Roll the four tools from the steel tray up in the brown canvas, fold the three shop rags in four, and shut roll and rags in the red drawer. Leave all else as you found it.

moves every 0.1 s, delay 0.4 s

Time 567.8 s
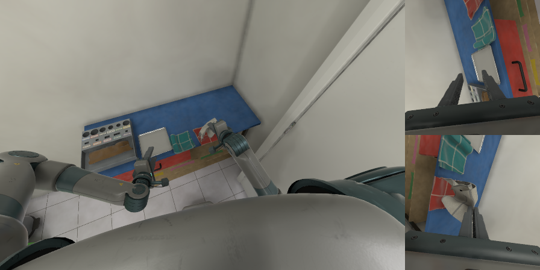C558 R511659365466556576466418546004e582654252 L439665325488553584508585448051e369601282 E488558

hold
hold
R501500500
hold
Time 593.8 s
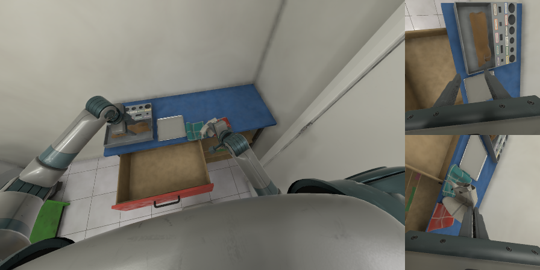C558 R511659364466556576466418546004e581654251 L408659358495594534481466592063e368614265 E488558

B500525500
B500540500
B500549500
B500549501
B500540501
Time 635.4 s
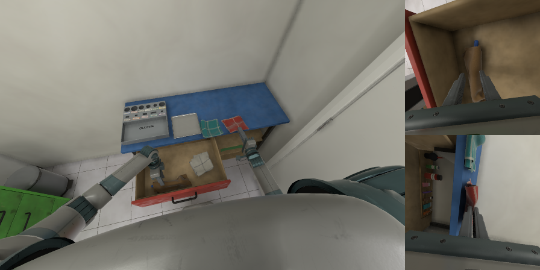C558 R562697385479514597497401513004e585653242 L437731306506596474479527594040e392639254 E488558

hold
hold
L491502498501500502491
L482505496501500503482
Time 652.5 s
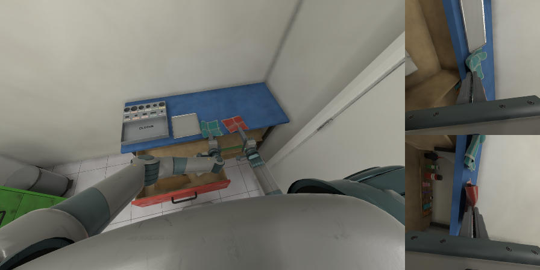C558 R561697384479514597497401513004e584653242 L513700374493542590491410542004e446631292 E488558

L498478506497500499500e490487514
L497479507496500499500
L497479507496500499500
L497479507495500499500
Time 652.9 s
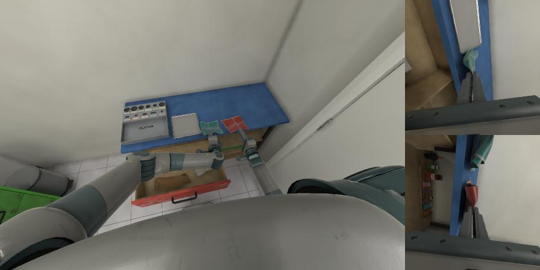C558 R561697384479514597497401513004e584653242 L513693375494544590490410543004e442629295 E488558

L498478507495500499500
L497479507495500499500
L497478507495500499500
L494477504495500499500
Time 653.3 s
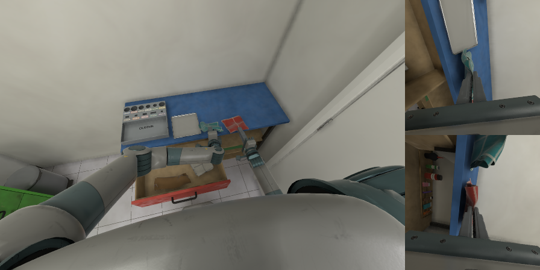C558 R561697384479514597497401513004e584653242 L512687378494548588490412547004e439625299 E488558

L492476501495500499500
L490475499494500498500
L490475498494500498500
L489475498494500498500e484484511
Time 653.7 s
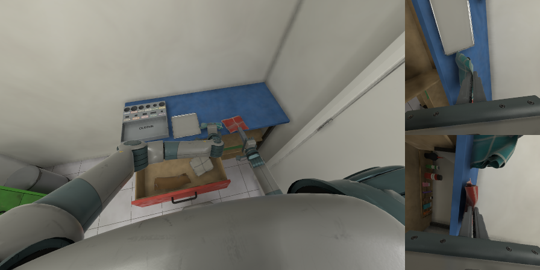C558 R561697384479514597497401513004e584653242 L512681380495553585489415552004e436622302 E488558

L489475498494500499500
L490475498494500499500
L490476498494500499500
L492482498495500499500
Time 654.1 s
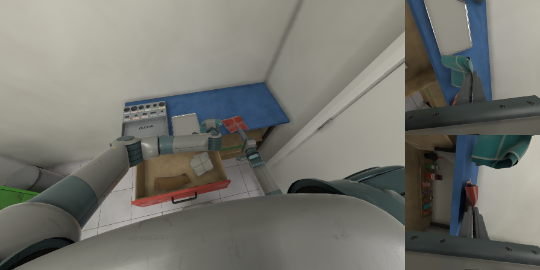C558 R561697384479514597497401513004e584653242 L510674381496558582487419557004e432618305 E488558

hold
hold
hold
hold
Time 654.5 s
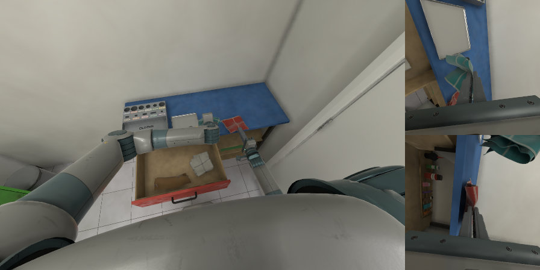C558 R561697384479514597497401513004e584653242 L506667380496563578487423562004e427613308 E488558

hold
hold
hold
hold
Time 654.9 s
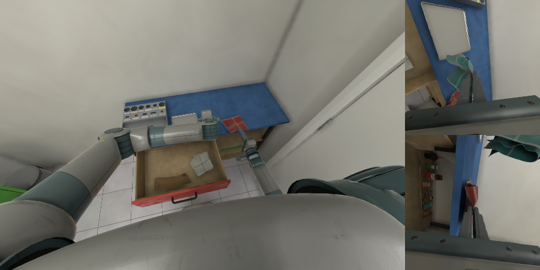C558 R561697384479514597497401513004e584653242 L505664380497565576486424564004e426612309 E488558

hold
hold
hold
hold
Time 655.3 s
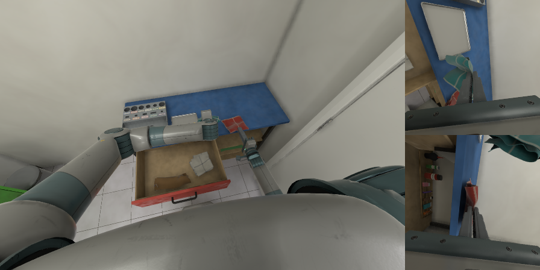C558 R561697384479514597497401513004e584653242 L505664380497565576486424564004e425612309 E488558

hold
hold
hold
hold
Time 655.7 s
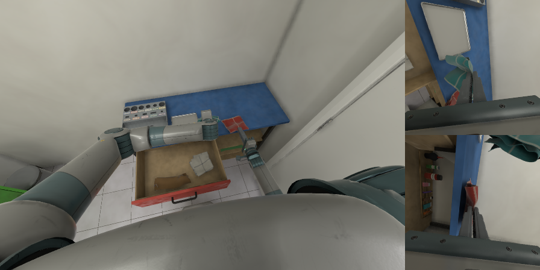C558 R561697384479514597497401513004e584653242 L505664380497565576486424564004e425612309 E488558

hold
hold
hold
hold
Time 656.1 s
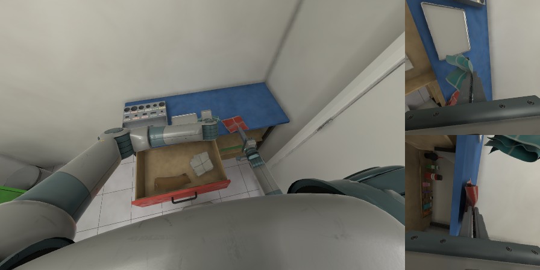C558 R561697384479514597497401513004e584653242 L505664380497565576486424564004e425612309 E488558

hold
hold
hold
hold
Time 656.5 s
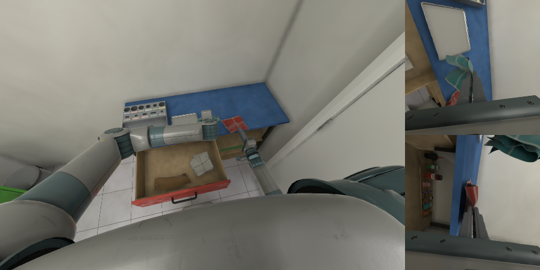C558 R561697384479514597497401513004e584653242 L505664380497565576486424564004e425612309 E488558

hold
hold
hold
hold
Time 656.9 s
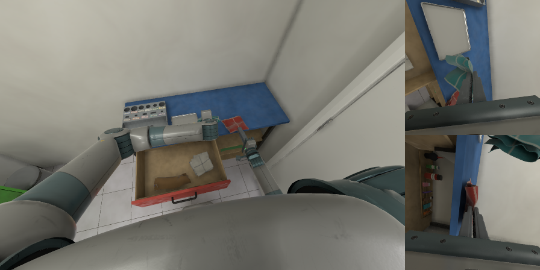C558 R561697384479514597497401513004e584653242 L505664380497565576486424564004e425612309 E488558

hold
L493499489499498500500
L486500480498497499500
L480500471497496499500
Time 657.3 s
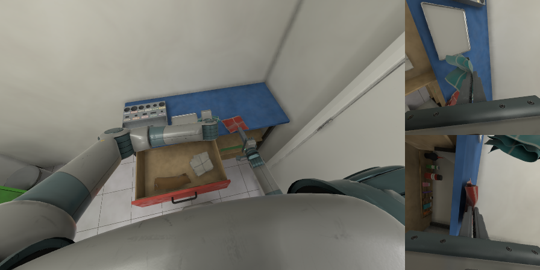C558 R561697384479514597497401513004e584653242 L505664380497565576486424564004e425612309 E488558

L477500468497495499500
L477500467496495499500
L477501467496495499500
L478501467496495499500e483506491
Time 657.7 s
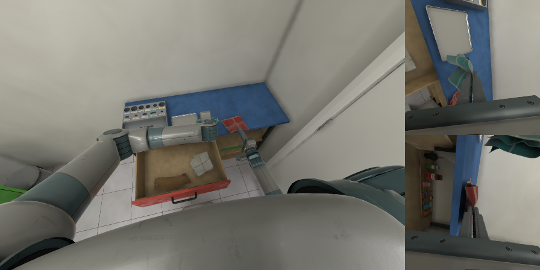C558 R561697384479514597497401513004e584653242 L503664377496566575485425565004e424613308 E488558

L477501467496495499500
L477501467496495499500
L477501467496495499500
L477501467496495500500
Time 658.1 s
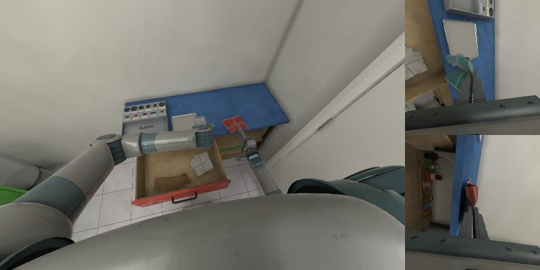C558 R561697384479514597497401513004e584653242 L497665367493569572481428567004e418615304 E488558

L477501468496494499500
L474504472496492498500
L471508477495489497500
L468512481495486497500e485508484
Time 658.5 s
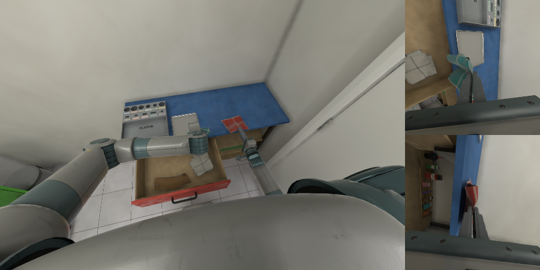C558 R561697384479514597497401513004e584653242 L491665359491571569477431568004e413617301 E488558

L467513483495485497500
L466513484495484496500
L467513484495484496500
L466513484495484496500
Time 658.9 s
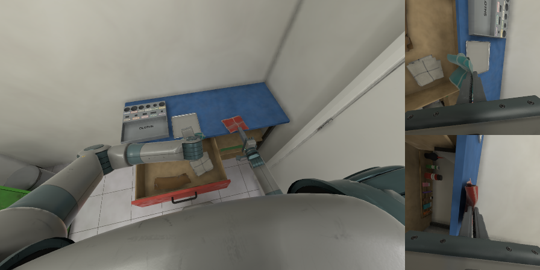C558 R561697384479514597497401513004e584653242 L482667349486575565469435569004e408620296 E488558

L467513483495485496500
L466513483495485496500
L467513483495485496500
L467513484495484496500
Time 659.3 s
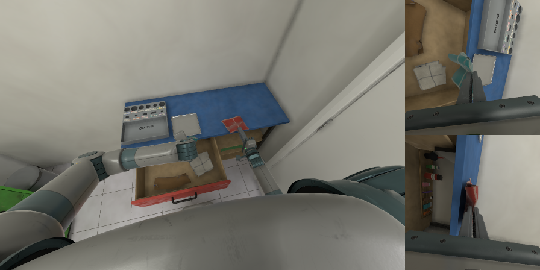C558 R561697384479514597497401513004e584653242 L472671345479579557455440566004e403623291 E488558

L468513484494484496500e484504483
L467513484495484496500e483503484
L467513484495484496500
L468513486496484497500
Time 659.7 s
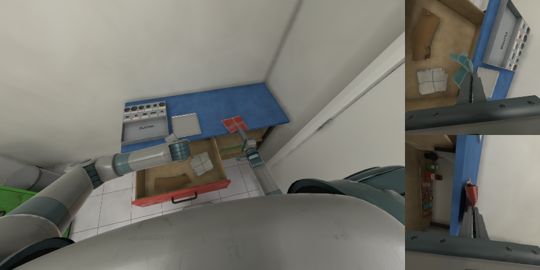C558 R561697384479514597497401513004e584653242 L462676340474583549443446561004e398626285 E488558

L469512489498483498500
L470513491499482498500
L470513493500481499500
L470513494500481498500
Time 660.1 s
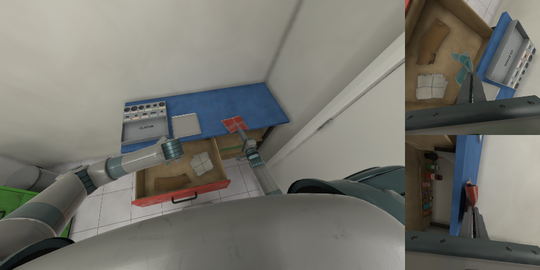C558 R561697384479514597497401513004e585653242 L452680335470587539431452553004e393627279 E488558

L471512494500481498500
L470512494500481498500
L471512493499481499500
L471512493500481499500
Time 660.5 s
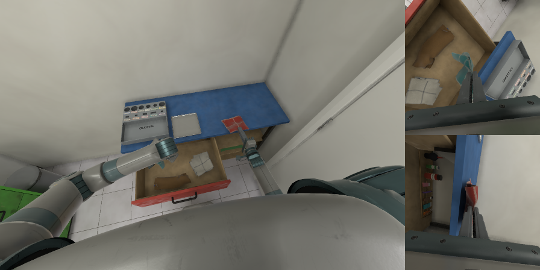C558 R561697384479514597497401513004e585653242 L442684333465588532421454540004e390629274 E488558

L471513493500481499500
L471513493500481499500
L471513493500481499500
L474514494500483499500e496501492
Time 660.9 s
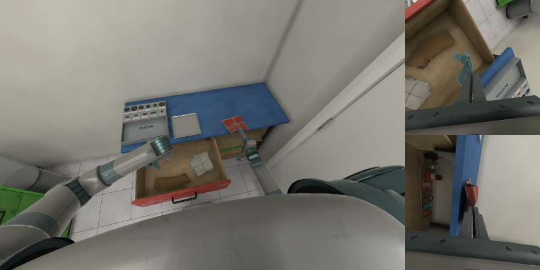C558 R562697384479514597497401513004e585653242 L433688331461589524413456523004e389630270 E488558

L476515495500486501500
L478516497500488502500
L480517497500489502500
L480517497500489502500
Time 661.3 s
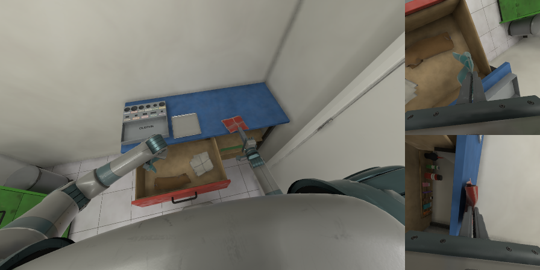C558 R562697384479514597497401513004e585653242 L425692329458590515410457505004e387632266 E488558

L480517497500489502500
L480517497500489502500
L480517497500490503500
L483516499500492504500
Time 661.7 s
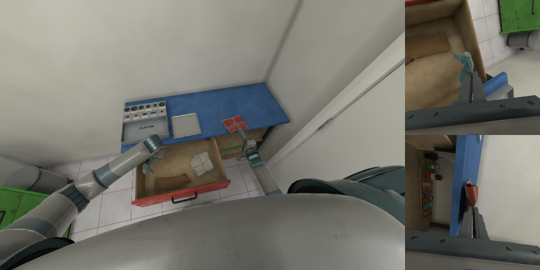C558 R562697384479514597497401513004e585653242 L418698329455589509411456494004e387632264 E488558

L486515501500496505500
L489515502500498506500
L490515503499499506500
L490515503499500506500
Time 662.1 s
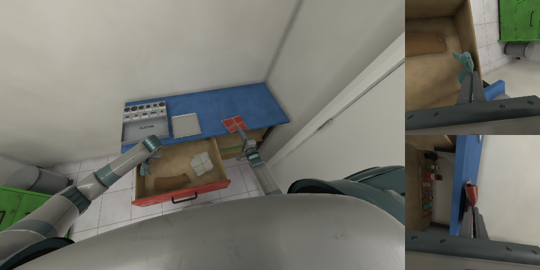C558 R562697385479514597497401513004e585653242 L412703328452588503413453484004e388633263 E488558

L491514503499500506500
L493510502
hold
hold
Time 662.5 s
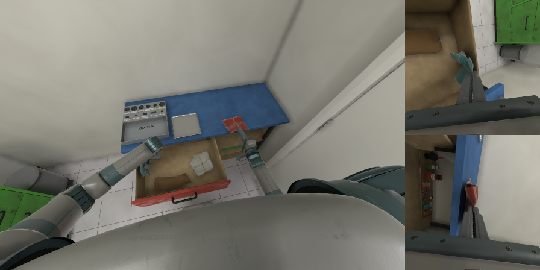C558 R562697384479514597497401513004e585653242 L408708329447585501417448482004e390634263 E488558

hold
hold
hold
hold
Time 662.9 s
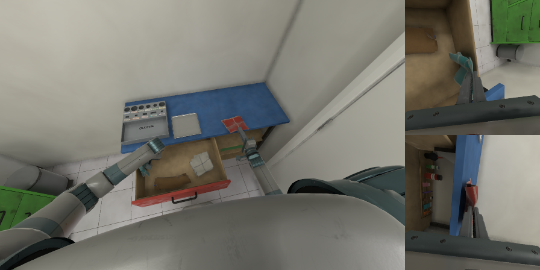C558 R562697384479514597497401513004e585653242 L406711330443582500419444482004e392635265 E488558

L501500499
hold
hold
hold
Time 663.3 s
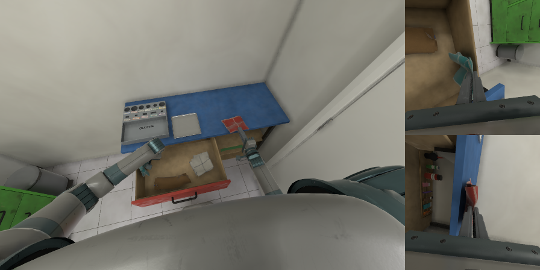C558 R562697384479514597497401513004e585653242 L406712330443582501419444482004e392635265 E488558

hold
hold
hold
hold
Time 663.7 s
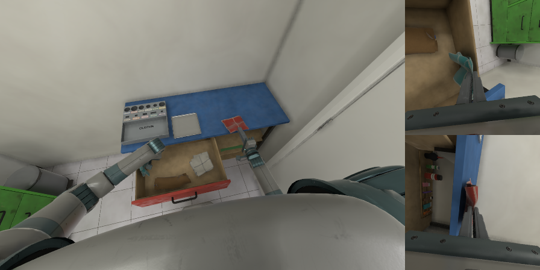C558 R562697384479514597497401513004e585653242 L406712330443582500419444482004e393635265 E488558

L500503501500500502500
L501507502499500505500
L501510504499500507500
L501511504499500507500
L501511504499500507500
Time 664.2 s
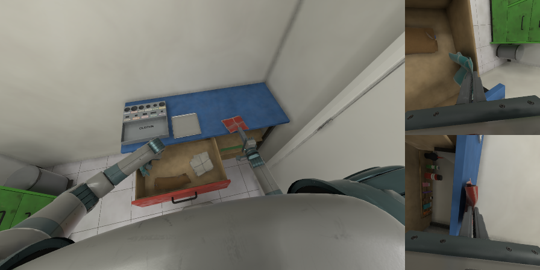C558 R562697384479514597497401513004e585653242 L406712330443582500419444482004e393635265 E488558

L501511504499500507500
L502511504499500507500
L502511504499500507500
L503510503499500506500
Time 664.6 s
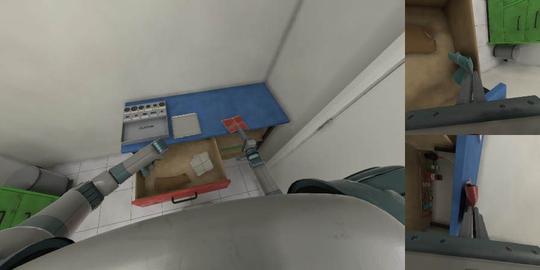C558 R562697384479514597497401513004e585653242 L406715331439579499422440483004e397636267 E488558

L504509503499500506500
L505508503499500505500
L505508502499500505500
L506509502499500504500
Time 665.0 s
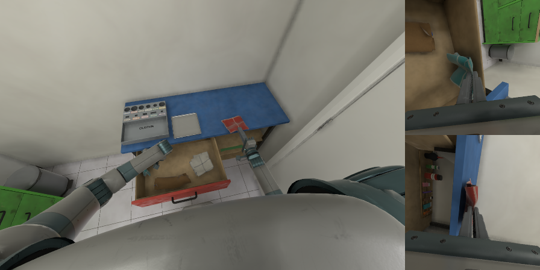C558 R562697384479514597497401513004e585653242 L406718332433574498427434484004e403638271 E488558

L506509502499500504500
L509508502500500502500
L512507502
L515506502501500499500
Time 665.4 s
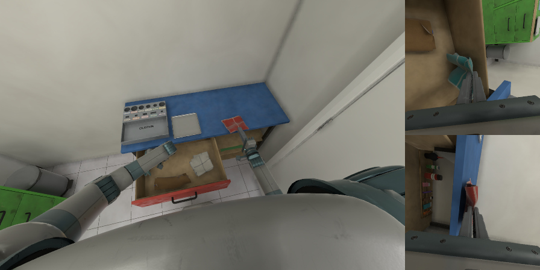C558 R561697384479514597497401513004e585653242 L408721333429570497431429485004e409638273 E488558

L515506502501500498500e512499507
L516506503e511498506
L516506503501500497500
L516508503501500495500
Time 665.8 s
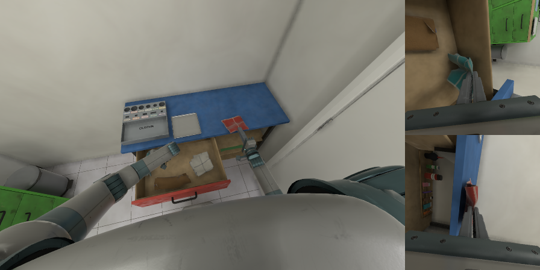C558 R561697384479514597497401513004e584653242 L410724334427568497433427486004e415639275 E488558

L516509503501500493500
L517511503502500491500
L517512502502500490500
L518512503503500489500
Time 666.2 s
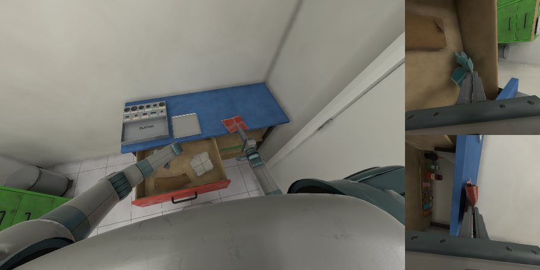C558 R561697384479514597497401513004e584653242 L415727335428569497432428485004e419639277 E488558

L516511503503500489500
L512508502
hold
hold
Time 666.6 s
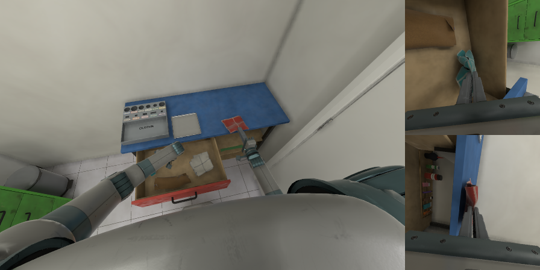C558 R561697384479514597497401513004e584653242 L420730336434575498426435484004e420640277 E488558

hold
hold
hold
hold
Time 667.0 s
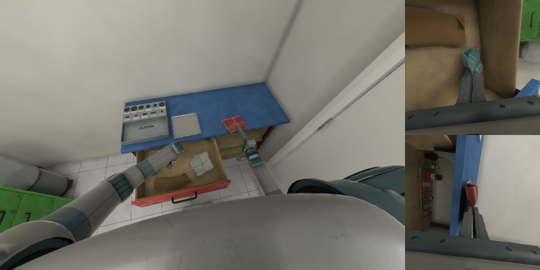C558 R561697384479514597497401513004e585653242 L424733337441581500420442483004e419640276 E488558

hold
L499499499
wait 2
L504503500501500496500
L509508501501500492500
L513511502502500489500
L516512502502500488500
L516512502503500488500
L516512502503500488500
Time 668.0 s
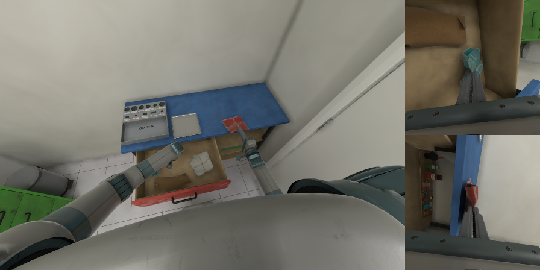C558 R561697384479514597497401513004e584653242 L425733337442581500420443483004e419640275 E488558

L514512502503500488500
L513512503503500488500
L512512502503500488500
L512511502502500489500
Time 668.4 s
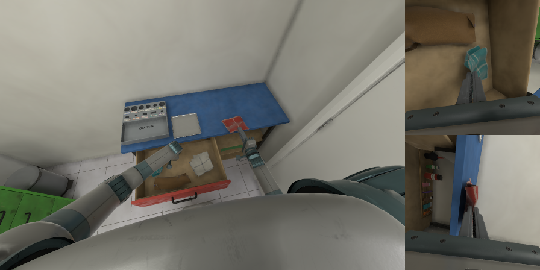C558 R561697384479514597497401513004e585653242 L429737338452587502414453482004e418641274 E488558

L511511501502500489500
L510511501502500489500
L509513501503500490500
L508513501502500492500
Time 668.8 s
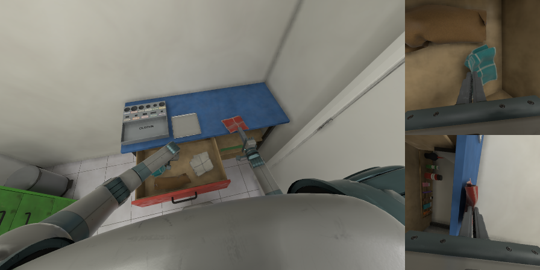C558 R561697384479514597497401513004e585653242 L433741339463593504409464481004e417642272 E488558

L505510501502500495500
L503505500501500497500
L502502500
hold
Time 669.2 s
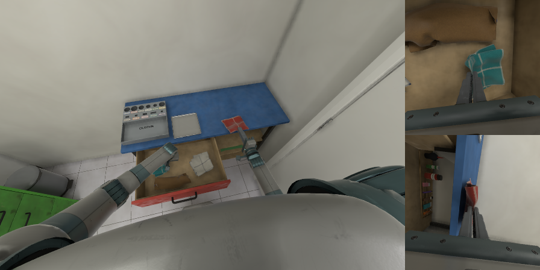C558 R561697384479514597497401513004e585653242 L437745339473596506405475480004e415642270 E488558

L500500499
hold
L500499499500500500510
L501499499500500500505
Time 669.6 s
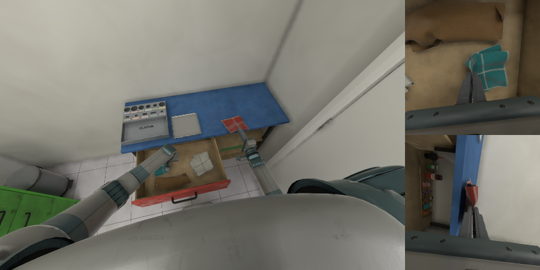C558 R561697384479514597497401513004e584653242 L438747340477597507404479480004e416643269 E488558

hold
L502499500500500499506
L502499500501500499516
L503499500
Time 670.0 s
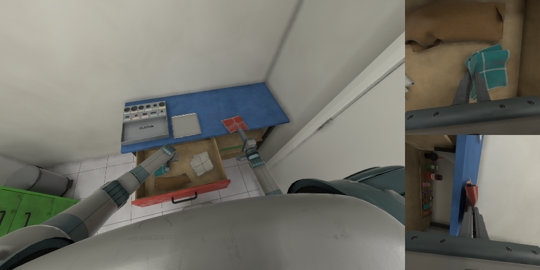C558 R561697384479514597497401513004e585653242 L438747340478597507404480480014e416643269 E488558

L502498500501499499508
L502497500
L502496500500500499507
L502496499500500499500
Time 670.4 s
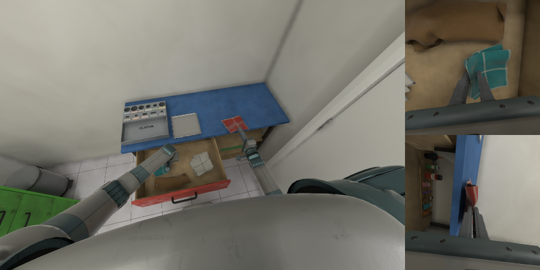C558 R561697384479514597497401513004e584653242 L439747340478597508404480480024e416643269 E488558

L502496499500500499507
L502496500
L502495500500500499500
L502489500e493497501
